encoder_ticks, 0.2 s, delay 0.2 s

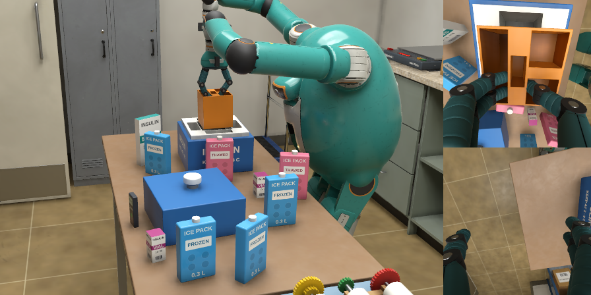R joints 86 102 -58 111 110 -99 -56, 371 -400 1096, 0 0 -100, 0 100 0, 126, tips 0 -75 146, 12 74 147, -12 74 147. L joints 102 37 -63 102 -81 99 -87, 397 2 1048, 0 -1 -100, -100 -10 1, 19, tips 0 19 145, 12 -18 146, -12 -17 146. Torso joints 473. Base. Camera 598 1739 1504, -12 -93 -34, -99 12 1
3031,3208,1388,3314,3303,927,1406,126,0,-75,146,12,74,147,-12,74,147,3206,2471,1329,3204,1122,3176,1056,19,0,19,145,12,-18,146,-12,-17,146,473,0,0,2048

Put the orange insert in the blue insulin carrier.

3031,3208,1388,3314,3303,927,1406,126,0,-75,146,12,74,147,-12,74,147,3196,2470,1323,3209,1110,3167,1054,4,0,-6,133,12,2,138,-12,2,138,473,0,0,2048
